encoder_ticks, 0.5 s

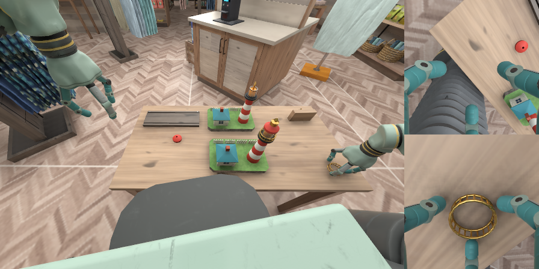R joints 104 100 -127 86 -113 78 -33, 253 -667 760, 0 0 -100, -100 3 0, 68, tips 0 -42 147, 36 21 147, -36 21 146. L joints 111 44 -86 106 -117 131 2, 444 220 1079, 0 1 -100, 96 -27 0, 68, tips 0 42 147, 37 -21 147, -37 -21 147. Torso joints 312. Base. Camera 98 -15 1340, 61 -10 -79, -17 -99 0
3227,3181,602,3027,764,2936,1671,68,0,-42,147,36,21,147,-36,21,146,3314,2552,1071,3259,711,3537,2066,68,0,42,147,37,-21,147,-37,-21,147,312,0,0,2048

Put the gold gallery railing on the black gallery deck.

3226,3179,593,3026,770,2923,1677,52,0,-32,147,31,18,147,-27,16,147,3314,2552,1071,3259,711,3537,2066,68,0,42,147,37,-20,147,-36,-21,147,312,0,0,2048
